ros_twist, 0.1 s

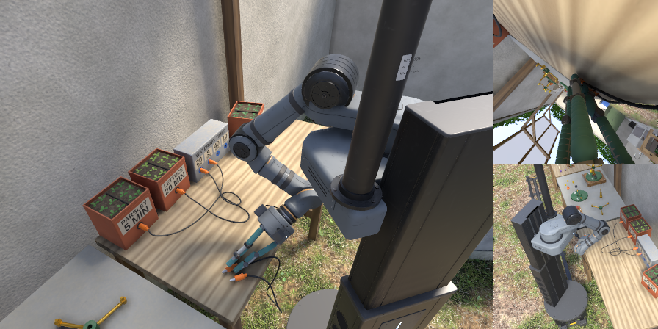R 100 384 821, -24 85 -48, 13 -46 -88, 19. Base. Camera -386 442 1590, 75 -17 -63, -26 -97 -4

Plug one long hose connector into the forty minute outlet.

twist: {linear: {x: 0.000, y: 0.000, z: 0.000}, angular: {x: 0.00, y: 0.00, z: 0.00}}
gripper: {position: 0.008}
cmd_vel: {linear: {x: 0.000, y: 0.000}, angular: {z: 0.00}}
